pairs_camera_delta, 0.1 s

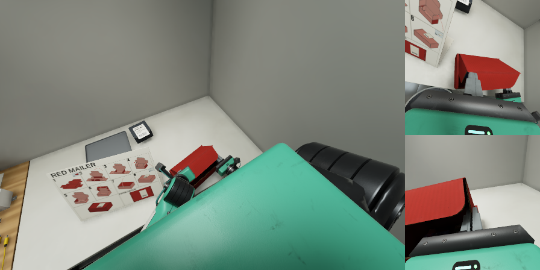R 61 111 827, -66 -55 51, 75 -51 42, 2. L -97 168 642, -13 -2 99, 81 -58 10, 0. Base. Head -32 53. Camera 847, 0 -61 -80

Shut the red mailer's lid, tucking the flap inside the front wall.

R: position x=+0 y=+0 z=+0 rotation rx=-0.5 ry=+0.0 rz=+0.1 grip=-1 | L: position x=+4 y=-11 z=+12 rotation rx=-1.8 ry=+3.3 rz=-1.5 | base forward=+0 left=+0 turn_left=+0.0
